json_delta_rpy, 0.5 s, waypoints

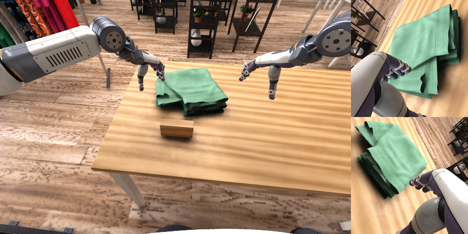R 516 -302 214, 0 0 -100, 87 50 0, 96, tips 15 -12 123, 21 104 125, 4 106 125, -13 107 121, -28 104 103. L 614 50 174, 0 1 -100, -63 78 1, 83, tips 15 2 124, 21 -95 127, 4 -96 125, -12 -96 121, -28 -97 106. Base. Head -4 50. Camera 127 -5 540, 64 -5 -77, -7 -100 0

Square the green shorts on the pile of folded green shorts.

{"right": {"position": {"x": -0.1, "y": -0.1, "z": 0.0}, "thumb": {"thumb_x": -0.1, "thumb_y": 0.0, "thumb_z": 0.4}, "index": {"index_x": 0.0, "index_y": 1.1, "index_z": -0.4}, "middle": {"middle_x": 0.0, "middle_y": -0.3, "middle_z": 0.0}, "ring": {"ring_x": 0.1, "ring_y": 0.0, "ring_z": 0.0}, "little": {"little_x": -0.1, "little_y": 0.1, "little_z": 0.0}}, "left": {"position": {"x": 31.5, "y": -15.1, "z": -30.6}, "rotation": {"roll": -0.3, "pitch": -0.2, "yaw": -14.5}, "grip": 0.73, "thumb": {"thumb_x": -0.1, "thumb_y": -6.0, "thumb_z": -0.4}, "index": {"index_x": 0.1, "index_y": 7.3, "index_z": -2.0}, "middle": {"middle_x": 0.0, "middle_y": 7.8, "middle_z": 0.0}, "ring": {"ring_x": 0.0, "ring_y": 7.3, "ring_z": 0.0}, "little": {"little_x": 0.1, "little_y": 6.6, "little_z": 3.2}}, "base": {"forward": 0.0, "left": -0.1, "turn_left": 0.0}}
